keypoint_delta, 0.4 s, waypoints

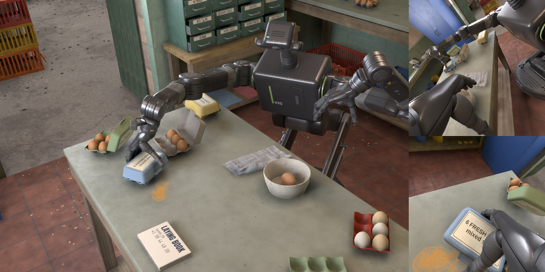R -275 903 1267, 22 91 -34, -86 35 37, 96, tips 15 -26 115, 21 117 118, 4 119 118, -12 120 114, -28 116 94. L 372 751 1268, 0 100 0, 90 0 -44, 96, tips 15 12 123, 21 -106 124, 4 -106 125, -13 -107 121, -28 -102 103. Camera 944, -4 53 85, 100 8 0

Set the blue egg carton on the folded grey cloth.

R500502500495501501503498498t500504502i500491505m500492505r500491505l500491507 L500501500t500500500i500500500m500500500r500501500l500498499
